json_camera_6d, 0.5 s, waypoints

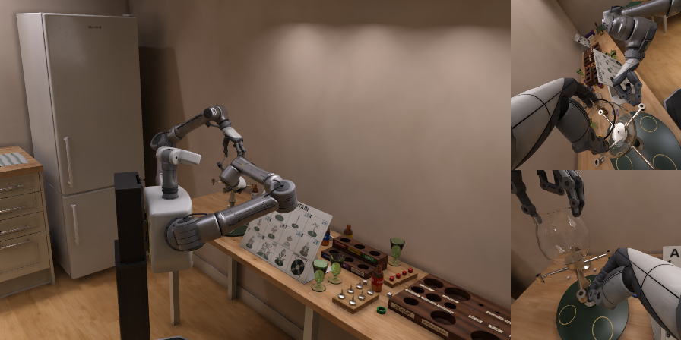R -124 98 2171, -44 49 75, 80 -16 58, 0, tips 17 40 133, 19 53 134, 7 47 76, -11 44 67. L -114 -69 2233, -3 95 30, -80 -20 57, 77, tips 11 -5 134, 27 -97 135, 7 -98 135, -11 -47 60. Base. Camera 1782, 3 -95 -30
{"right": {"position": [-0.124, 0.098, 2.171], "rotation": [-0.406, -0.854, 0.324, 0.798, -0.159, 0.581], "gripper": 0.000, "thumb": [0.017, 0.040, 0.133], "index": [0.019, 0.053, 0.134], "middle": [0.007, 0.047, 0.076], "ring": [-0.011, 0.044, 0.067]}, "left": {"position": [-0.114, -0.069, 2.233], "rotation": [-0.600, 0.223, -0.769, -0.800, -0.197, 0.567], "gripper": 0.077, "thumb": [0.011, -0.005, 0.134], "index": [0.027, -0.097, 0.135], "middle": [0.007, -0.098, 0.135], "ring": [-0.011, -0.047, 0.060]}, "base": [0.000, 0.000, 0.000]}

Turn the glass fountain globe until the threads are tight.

{"right": {"position": [-0.122, 0.083, 2.163], "rotation": [-0.406, -0.854, 0.324, 0.798, -0.159, 0.581], "gripper": 0.000, "thumb": [0.017, 0.042, 0.134], "index": [0.018, 0.056, 0.135], "middle": [0.007, 0.047, 0.080], "ring": [-0.011, 0.043, 0.071]}, "left": {"position": [-0.115, -0.069, 2.233], "rotation": [-0.609, 0.219, -0.763, -0.793, -0.199, 0.576], "gripper": 0.062, "thumb": [0.007, -0.044, 0.128], "index": [0.025, -0.077, 0.135], "middle": [0.007, -0.082, 0.134], "ring": [-0.012, -0.046, 0.060]}, "base": [0.000, 0.000, 0.000]}
